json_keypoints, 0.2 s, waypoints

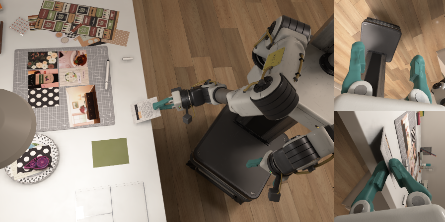R 364 -397 37, 66 -65 -38, 27 -26 92, 0. L 403 -14 177, 0 0 -100, 0 -100 0, 72. Camera 795 -218 963, -43 -14 -89, -57 80 15
{"right": {"points": [284.5, -319.3, 82.5, 361.2, -394.2, 27.7, 366.6, -399.5, 46.2]}, "left": {"points": [402.8, -14.3, 296.6, 402.6, -60.1, 176.5, 402.5, 31.9, 176.7]}}

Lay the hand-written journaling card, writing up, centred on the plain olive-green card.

{"right": {"points": [285.8, -320.5, 102.0, 362.6, -395.5, 47.6, 368.0, -400.8, 66.1]}, "left": {"points": [402.6, -14.1, 296.7, 402.5, -60.0, 176.6, 402.5, 32.0, 176.7]}}
